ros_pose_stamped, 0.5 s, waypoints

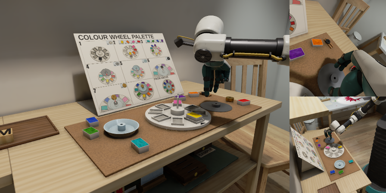R 338 -556 68, 0 -1 -100, -14 -99 1, 49, tips 15 15 125, 23 78 126, 6 79 125, -10 40 66, -22 39 60. Base. Camera 236 162 256, 43 -86 -29, -89 -45 -1
pose: {position: {x: 0.3385, y: -0.5555, z: 0.0680}, orientation: {x: 0.997, y: -0.073, z: -0.001, w: 0.005}}
gripper: {position: 0.0485}
thumb: {thumb_x: 0.0148, thumb_y: 0.0151, thumb_z: 0.1246}
index: {index_x: 0.0234, index_y: 0.0785, index_z: 0.1256}
middle: {middle_x: 0.0059, middle_y: 0.0787, middle_z: 0.1254}
ring: {ring_x: -0.0101, ring_y: 0.0400, ring_z: 0.0659}
little: {little_x: -0.0217, little_y: 0.0389, little_z: 0.0595}
base: {forward: 0.0000, left: 0.0000, turn_left: 0.000}

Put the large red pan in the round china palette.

pose: {position: {x: 0.2280, y: -0.6388, z: 0.0566}, orientation: {x: 0.940, y: -0.341, z: 0.001, w: 0.001}}
gripper: {position: 0.0489}
thumb: {thumb_x: 0.0148, thumb_y: 0.0141, thumb_z: 0.1246}
index: {index_x: 0.0234, index_y: 0.0796, index_z: 0.1257}
middle: {middle_x: 0.0057, middle_y: 0.0795, middle_z: 0.1253}
ring: {ring_x: -0.0102, ring_y: 0.0402, ring_z: 0.0655}
little: {little_x: -0.0215, little_y: 0.0388, little_z: 0.0595}
